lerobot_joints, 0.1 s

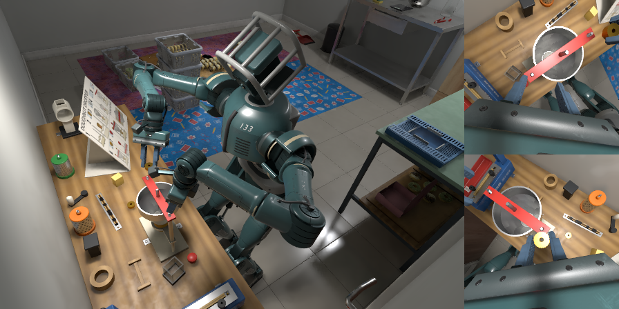R joints 98 44 -81 123 -93 73 33, 423 -66 1054, 33 37 -87, 74 -67 0, 29. L joints 114 49 -96 115 -72 76 21, 420 126 1066, 15 -28 -95, -72 -68 9, 56. Torso joints 371. Base. Camera 630 653 1790, -45 -58 -68, -83 55 8
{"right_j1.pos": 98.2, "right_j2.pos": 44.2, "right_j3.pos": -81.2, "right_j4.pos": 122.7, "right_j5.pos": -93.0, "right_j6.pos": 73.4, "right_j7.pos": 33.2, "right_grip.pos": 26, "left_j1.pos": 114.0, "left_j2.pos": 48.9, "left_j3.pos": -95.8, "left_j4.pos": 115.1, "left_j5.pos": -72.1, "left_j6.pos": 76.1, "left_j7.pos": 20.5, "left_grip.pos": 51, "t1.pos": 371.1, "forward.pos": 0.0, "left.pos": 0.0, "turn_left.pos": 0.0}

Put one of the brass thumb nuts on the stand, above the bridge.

{"right_j1.pos": 98.3, "right_j2.pos": 44.3, "right_j3.pos": -81.1, "right_j4.pos": 122.8, "right_j5.pos": -93.1, "right_j6.pos": 73.5, "right_j7.pos": 33.3, "right_grip.pos": 0, "left_j1.pos": 115.9, "left_j2.pos": 49.2, "left_j3.pos": -97.2, "left_j4.pos": 116.3, "left_j5.pos": -72.6, "left_j6.pos": 79.3, "left_j7.pos": 29.7, "left_grip.pos": 51, "t1.pos": 371.2, "forward.pos": 0.0, "left.pos": 0.0, "turn_left.pos": 0.0}
